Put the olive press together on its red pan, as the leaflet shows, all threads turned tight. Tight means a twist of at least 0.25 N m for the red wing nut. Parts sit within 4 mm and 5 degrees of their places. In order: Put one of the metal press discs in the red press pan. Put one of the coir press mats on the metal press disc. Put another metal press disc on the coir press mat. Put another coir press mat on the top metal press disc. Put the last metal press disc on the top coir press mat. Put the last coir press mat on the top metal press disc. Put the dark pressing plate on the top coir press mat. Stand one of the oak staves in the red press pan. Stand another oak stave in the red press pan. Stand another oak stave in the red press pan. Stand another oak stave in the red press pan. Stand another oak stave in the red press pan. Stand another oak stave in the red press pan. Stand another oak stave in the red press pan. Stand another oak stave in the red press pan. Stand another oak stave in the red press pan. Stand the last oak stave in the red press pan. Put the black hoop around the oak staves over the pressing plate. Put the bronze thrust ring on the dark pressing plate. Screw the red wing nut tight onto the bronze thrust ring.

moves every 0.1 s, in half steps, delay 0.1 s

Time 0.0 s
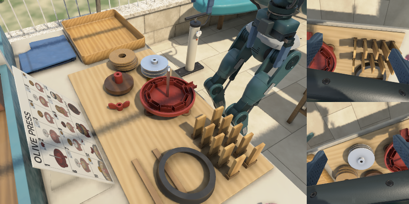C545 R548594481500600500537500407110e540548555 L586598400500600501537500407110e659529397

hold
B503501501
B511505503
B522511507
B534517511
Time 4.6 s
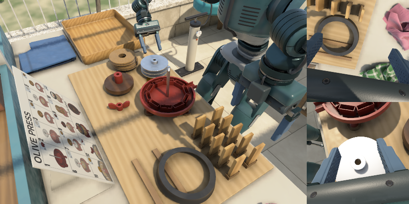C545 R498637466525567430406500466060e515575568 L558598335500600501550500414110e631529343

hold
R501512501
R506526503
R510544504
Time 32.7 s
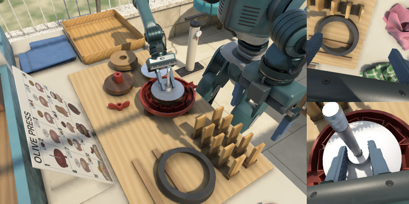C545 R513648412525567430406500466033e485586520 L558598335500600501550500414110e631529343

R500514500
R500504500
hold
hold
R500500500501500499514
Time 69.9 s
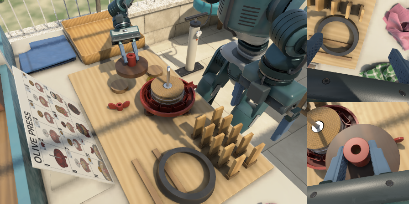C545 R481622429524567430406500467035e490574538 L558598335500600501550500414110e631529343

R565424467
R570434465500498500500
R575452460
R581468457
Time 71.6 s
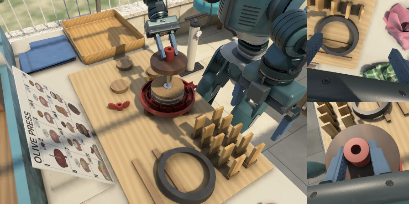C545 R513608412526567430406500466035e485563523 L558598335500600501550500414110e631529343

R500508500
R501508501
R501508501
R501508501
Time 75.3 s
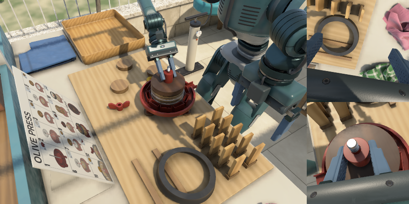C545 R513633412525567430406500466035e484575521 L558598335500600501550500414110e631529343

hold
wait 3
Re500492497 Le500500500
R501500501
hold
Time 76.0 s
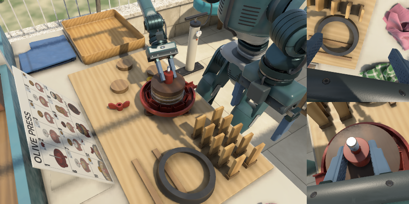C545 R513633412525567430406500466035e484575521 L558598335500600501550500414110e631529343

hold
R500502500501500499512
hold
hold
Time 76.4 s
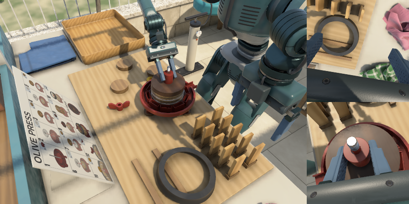C545 R513633412525567430406500466045e484575521 L558598335500600501550500414110e631529343

hold
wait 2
R499492507 L500500500500500500460
R496482516 L500500500500500500460
R488466528 L500500500500500500460
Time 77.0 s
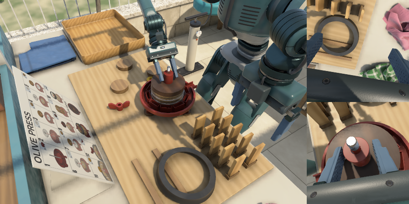C545 R513632413526567430406501466047e484574523 L558599335500600501550500414102e631529343

R484454541501500501500 L500500500500500500460
R475454558507500504500 L500500500500500500460
R465462570515500507500 L500498500500500500460
R453476586525500509500 L500498500500500500463
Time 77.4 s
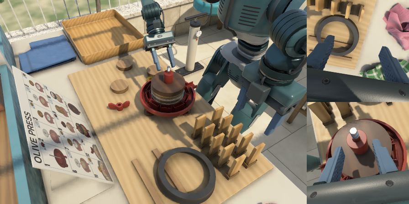C545 R509624423524570432406500466047e488570535 L558599335500600501550501414066e631529343

R444490597534498512500e528476557
R438498606538498513500e528476548
R435500608539500514500e527482541
R434502610542500515500e524484536
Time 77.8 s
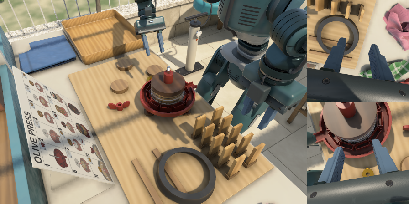C545 R498621443518585450406500466047e494565546 L558598335500600501550501414034e631529343

R433500608542500515500
R433500608542500515500
R434498610541500516500 L500500500
R437498604539500514500
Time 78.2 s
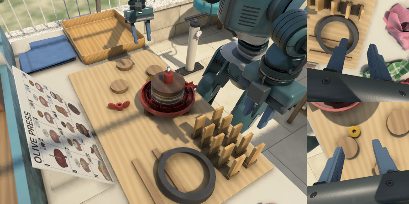C545 R484621465509597476406500466047e498564552 L558598334500600501550501414034e631529343

R441498594535500513500
R456500572527500510500
R470500546518500507500e504492504
R486500523510502504500
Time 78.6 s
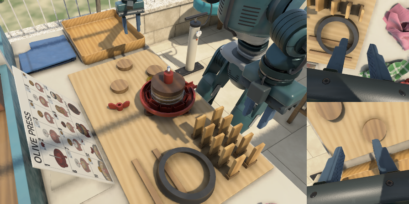C545 R474620483502600497406501465047e500564554 L558598335500600501550501414034e631529343

hold
hold
hold
hold
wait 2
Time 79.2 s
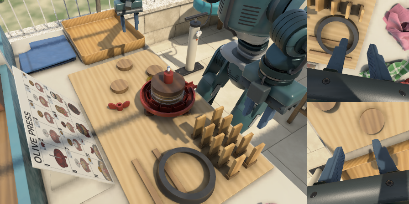C545 R473620484500600500406500466047e500563554 L558598335500600501550501414034e631529343

L500500497499500501500
L503502492497498503500
L506506483494498506500
L509510477493496507500
L510512473493496510500e527512499
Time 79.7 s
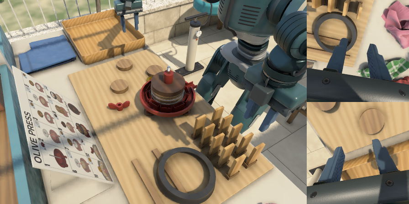C545 R473620484500600500406500466047e500563554 L559600332497600497552499414034e634531342

L512514469490496513500e531514500
L510516465489496517500e537520500
L509520466487496518500
L506522466489498520500
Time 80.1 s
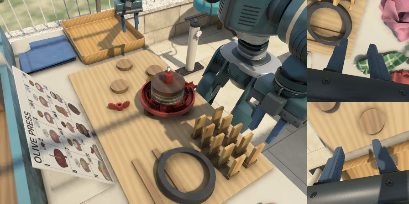C545 R473620484500600500406500466047e500563554 L561603325486598489554499416034e641535342

L502526470487500521500
L497528475487502524500e541542496
L489530483487504527500e540546498
L477530494488508531500e538556496
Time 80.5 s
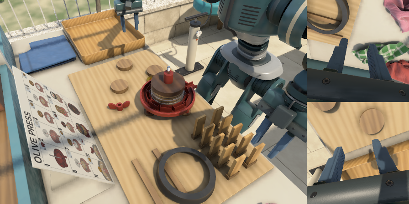C545 R473620484500600500406500466047e500563554 L560609320469593481553501415034e650544341

L463528508488512534500e533564493
L449520519487516538500e526568492
L435510533487520541500e514574489
L420496545485526545500e502574487
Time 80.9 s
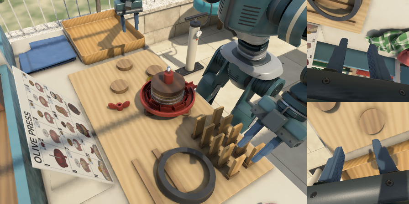C545 R473620484500600500406500466047e500563554 L550613323443580479543506410034e655558339

L410480554484530549500e494574486
L408462563480534554500e486564486
L409442570475536555500
L417430576474538554500
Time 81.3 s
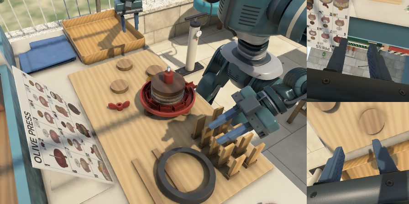C545 R473620484500600500406500466047e500563554 L531606336415550486518504402034e653572337

Re501500499 L426422581471542553500e470540487
L440422590470544552500e468528487
L451422604467550549500e463520486
L466434617464552544500e463520486
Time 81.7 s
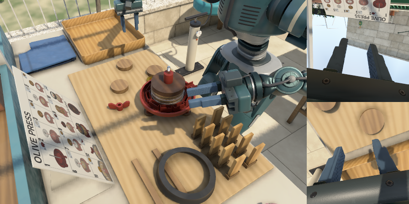C545 R473620484500600500406500466047e500563554 L518590355402515509488485402034e646579334

L482446621463554539500e459514487
L497464632462558535500e459510487
L512482634457560531500e456502487
L524504633453562524500e456498487
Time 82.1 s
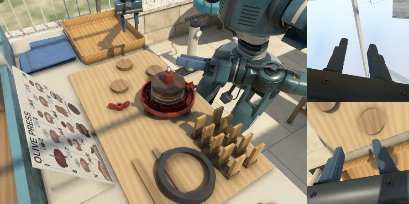C545 R473620484500600500406500466047e500563554 L517582382411498546460452422034e637582331

L536522625452562517500e455494488
L546544615449562511500
L554560601446560508500
L562574583445558504500
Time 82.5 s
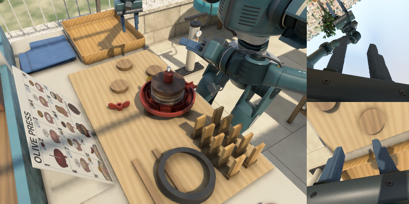C545 R473620484500600500406500466047e500563554 L526589406439514578441427467034e627579329

L565584560442554498500
L566592539439550495500
L565596518439546492500
Re500500500 L561594496438542491500e460464500
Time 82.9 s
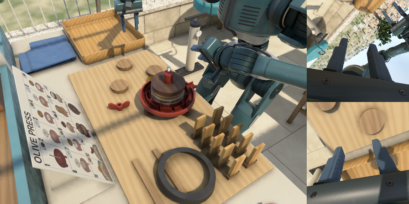C545 R473620484500600500406500466047e500563554 L540608415470550581436426522034e619575328

L555588476436536490500e462458501
L550578459438530488500e466458503
L544568448439526490500e470462504
L536556439442522490500e469464505
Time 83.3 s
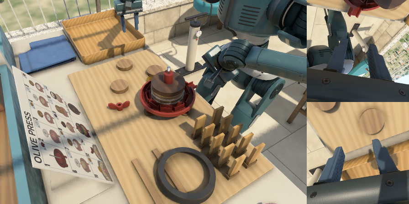C545 R473620484500600500406500466047e500563554 L550625408491582556442450564034e612566329

L527544434445516492500e472464508
L519532434449512494500e476466507
L516524436455510497500e480472508
L510514442460508497500e486474506
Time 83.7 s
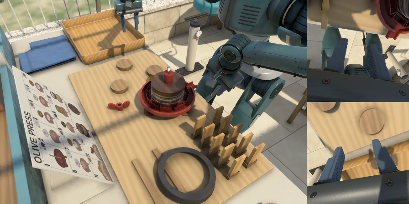C545 R473620484500600500406500466047e500563554 L555632394499597523447480583034e607560330

L508508448467506498500e491476506
L506504458472504500500e491480506
L503502469479502501500e493484504
L502500479486502500500
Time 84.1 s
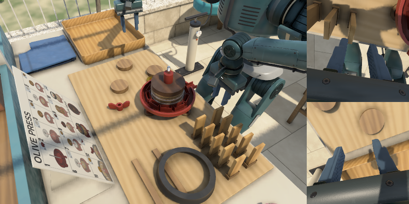C545 R473620484500600500406500466047e500564554 L556634385500600503450497586034e606556331

L500500489
L499500496497500500500
L500500500
hold
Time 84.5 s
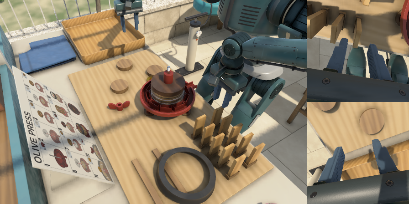C545 R473620484500600500406500466047e500563554 L556634383500600500450500587034e605555331

hold
L500508500
L503518500
L504534501501502499500
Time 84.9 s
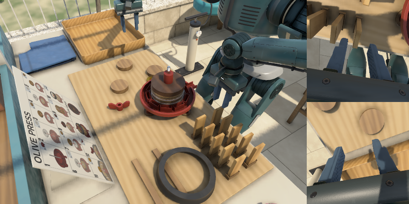C545 R473620484500600500406500466047e500563554 L556635383500600500450500587034e605556331

L504544501
L501548501
L501542501
L501530501
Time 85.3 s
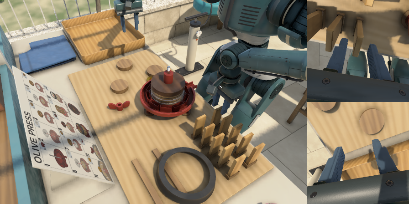C545 R473620484500600500406500466047e500563554 L557644384500600501451500587034e602561331

L500518500
L500508500
hold
hold
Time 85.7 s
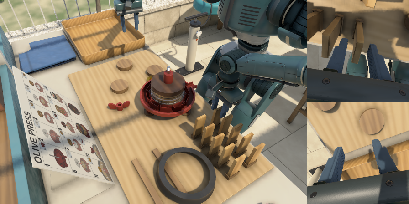C545 R473620484500600500406500466047e500563554 L557647384500600501451500587034e601562331

L500500500500500500466
hold
hold
hold
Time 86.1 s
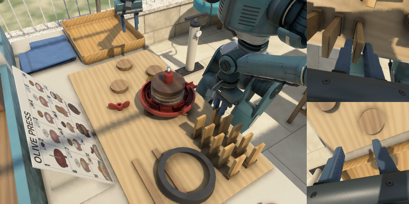C545 R473620484500600500406500466047e500563554 L557647384500600501451500587010e601562331

hold
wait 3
L500490500
L499478501500502500500
L496458510500512500500e497472506
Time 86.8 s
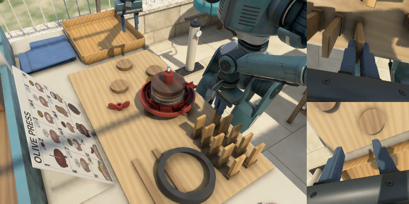C545 R473620484500600500406500466047e500563554 L557645384500600500451500587009e602561331

L491442523500526500500
L481430541500542500500
L474432556500554500500
L467446572500560500500
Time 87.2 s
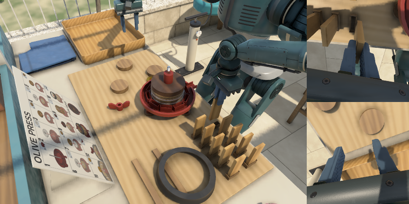C545 R473620484500600500406500466047e500563554 L554633390500600500471500596009e596553334

L463464585501562499500e409468547
L460480593501560499500
L458490597501556501500
L457494599501554501500
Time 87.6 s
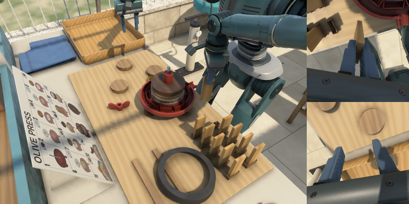C545 R473620485500600500406500466047e500563554 L547626407501600500515500599009e576548345

L457494599501554501500
L457494596501554501500
L458494589501552501500
L458496566501542499500
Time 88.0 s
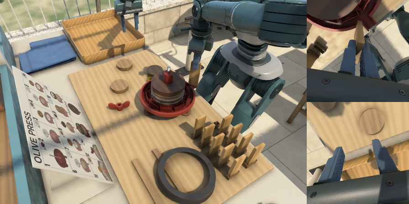C545 R473620484500600500406500466047e500563554 L538625427500600500551500586009e559550361

L460500536501532499500e471506537
L462504501501518501500
L466506480
L475508474
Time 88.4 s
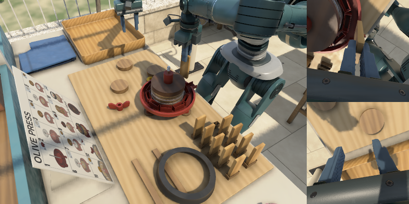C545 R473620485500600500406500466047e500563554 L530625433500600500567500574009e556551364

L483506480
hold
hold
hold
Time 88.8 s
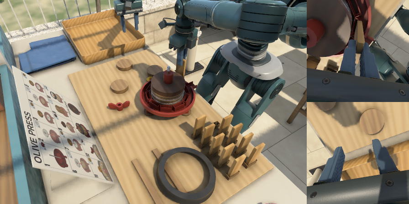C545 R473620484500600500406500466047e500563554 L527626430500600500567500574009e556552363

L500502497
L500508494
L500514494500502500500
L500520494
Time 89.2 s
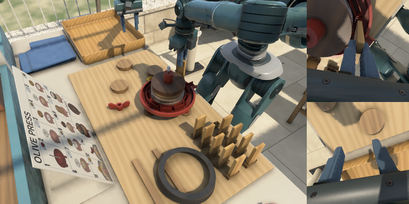C545 R473620484500600500406500466047e500563554 L527628429500600500568500574009e556553363

L500524497
L501528499
L500526500
L500522500
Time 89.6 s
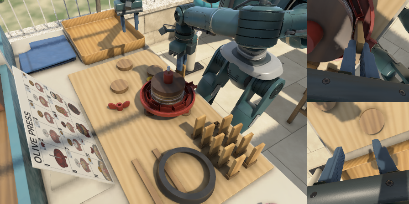C545 R473620484500600500406500466047e500563554 L527633429500600500568500573009e555556362

L500512500
hold
hold
L500500500
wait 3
L500500500500500500517
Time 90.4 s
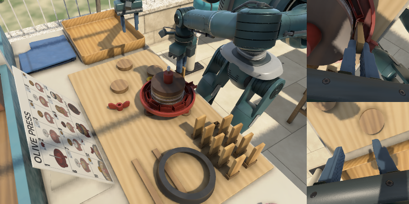C545 R473620484500600500406500466047e500563554 L527634429500600500568500573009e555556363

hold
hold
hold
hold
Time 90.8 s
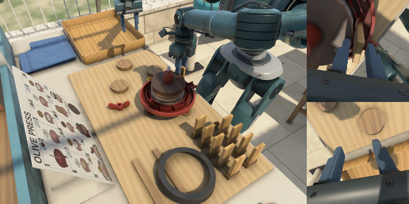C545 R473620484500600500406500466047e500563554 L527634429500600500568500573026e555556363

hold
L500488500
L500476497500498500500
L504462484500490500500
L507456468500478500508
L513464442500464500500
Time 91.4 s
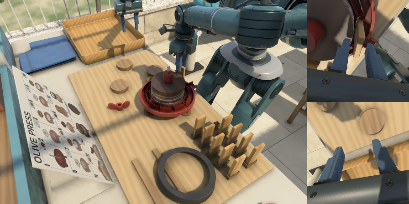C545 R473620485500600500406500466047e500563554 L527629427500600500564500577026e558553360

L518480418499450499500
L523492404499440499500
L525498400500436500500
L525506400500436500500e578496443
